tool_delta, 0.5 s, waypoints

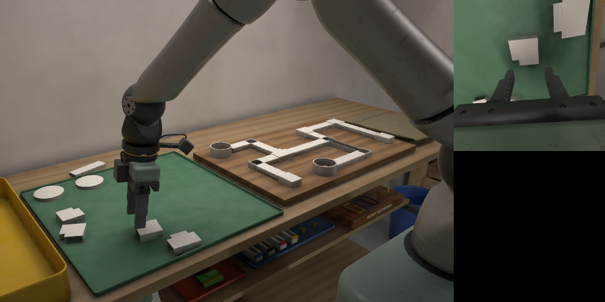R -175 420 721, -12 99 -6, 44 0 -90, 49. Camera 477, 0 37 93, 100 -1 0

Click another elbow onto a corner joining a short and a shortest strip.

R506500531500500500500
